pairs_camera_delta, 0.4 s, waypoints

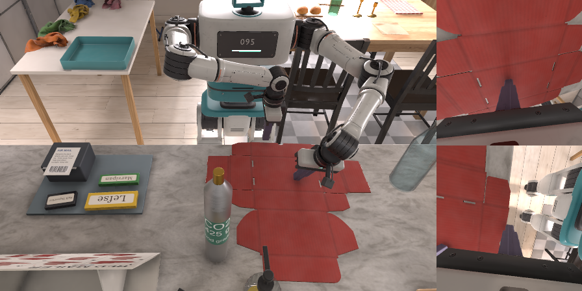R 177 -34 1105, -2 66 75, 0 -75 66, 0. L 263 101 982, -20 39 90, -98 -13 -16, 0. Base. Camera 776, 2 -71 -70

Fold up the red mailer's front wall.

R: position x=+13 y=-9 z=+8 rotation rx=-0.1 ry=+1.3 rz=+1.3 | L: position x=-1 y=+2 z=+15 rotation rx=+0.6 ry=+0.0 rz=+0.2 | base forward=+0 left=+0 turn_left=+0.0
